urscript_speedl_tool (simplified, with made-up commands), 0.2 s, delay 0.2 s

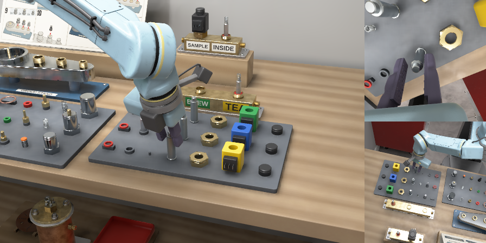R -25 440 729, 19 95 24, 80 0 -61, 26. Camera 496, -1 49 87, 100 3 0

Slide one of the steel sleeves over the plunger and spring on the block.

speedl(in_tool([0.001, -0.003, 0.001, 0.00, 0.00, 0.00]), a=5)
rq_move(163)
